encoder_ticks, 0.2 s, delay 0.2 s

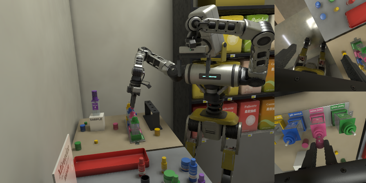R joints 34 119 -40 136 -86 68 76, 277 -419 1006, 15 -14 -98, 72 69 1, 18. L joints 138 6 -106 70 138 -98 61, 404 -10 1237, 0 0 -100, 0 -100 0, 110. Torso joints 422. Base. Camera 1290 244 1395, -83 -51 -24, -51 86 -5
2436,3403,1593,3591,1064,2820,2909,18,3613,2112,840,2850,3614,937,2744,110,422,0,0,2048

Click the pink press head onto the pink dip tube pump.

2416,3386,1562,3592,1018,2791,2929,8,3612,2108,839,2844,3614,935,2742,110,422,0,0,2048
